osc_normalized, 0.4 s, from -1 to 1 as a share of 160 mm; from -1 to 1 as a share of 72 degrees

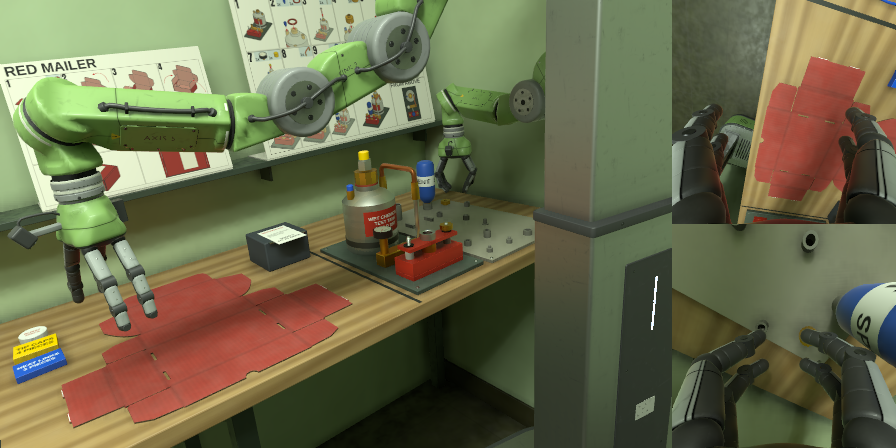R 558 -175 57, -2 1 -100, 73 69 -1, 36, tips 19 -26 147, 18 26 146, -18 25 146, -18 -26 147. L 74 763 179, 0 0 -100, 92 40 0, 126, tips 18 74 147, 18 -74 147, -18 -74 147, -18 74 147. Base. Camera -633 701 458, 88 -35 -31, -41 -91 -12

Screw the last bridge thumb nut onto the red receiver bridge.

[0.189, 0.075, -0.116, -0.003, -0.002, 0.032, 0.43, 0.000, 0.000, 0.000, 0.000, 0.000, 0.000, 0.000, 0.000, 0.000, 0.000, 0.000, 0.000, 0.000, 0.000, 0.000, 0.000, 0.000, 0.000, -1.00, 0.000, 0.000, 0.000, 0.000, 0.000, 0.000, 0.000, 0.000, 0.000, 0.000, 0.000, 0.000, 0.000, 0.000, 0.000]
